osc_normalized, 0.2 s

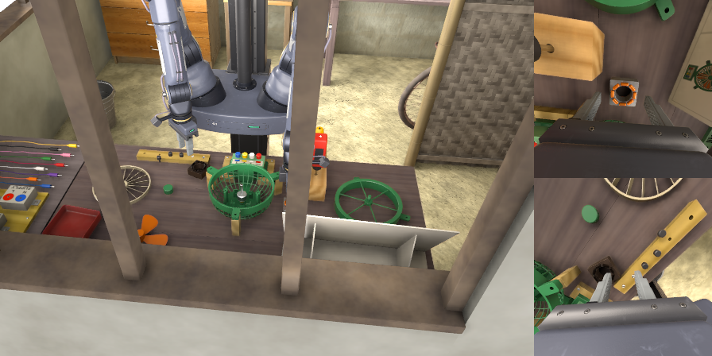R 282 -159 92, 0 0 -100, -71 -71 0, 41. L 442 216 59, 0 0 -100, 100 5 0, 78. Base. Camera 1463 226 1085, -73 -7 -68, -10 99 1

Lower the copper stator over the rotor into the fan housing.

[0.000, 0.000, 0.000, 0.000, 0.000, 0.000, 0.25, 0.008, -0.002, -0.124, 0.000, 0.000, 0.009, -0.42, 0.000, 0.000, 0.000]
